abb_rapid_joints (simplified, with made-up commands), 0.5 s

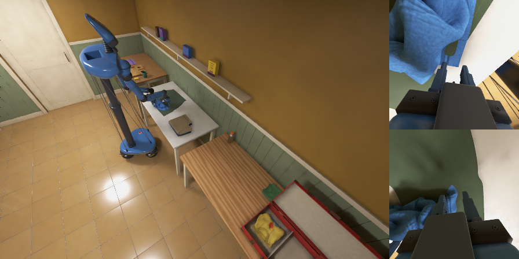R joints -11 13 72 -2 -74 2, 550 -133 884, 20 0 -98, 16 -99 3, 38. L joints -30 1 82 0 -84 -37, 389 36 852, 0 0 -100, -92 -38 0, 32. Torso joints 845. Base. Camera -219 -1866 2364, 40 55 -73, 83 -56 3
T_ROB_R: MoveAbsJ [-11.0,13.2,72.5,-2.2,-74.2,1.7], v10, fine, tool0;
T_ROB_R: g_MoveTo 37.7;
T_ROB_L: MoveAbsJ [-30.0,1.4,82.3,0.2,-83.8,-37.4], v10, fine, tool0;
T_ROB_L: g_MoveTo 32.3;
Set_torso [845.0];
Set_base [0.0,0.0,0.0];

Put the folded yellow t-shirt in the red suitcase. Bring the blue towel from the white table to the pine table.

T_ROB_R: MoveAbsJ [-11.1,13.7,70.4,-2.5,-72.8,2.1], v20, fine, tool0;
T_ROB_L: MoveAbsJ [-30.2,1.7,80.7,0.1,-82.6,-38.3], v20, fine, tool0;
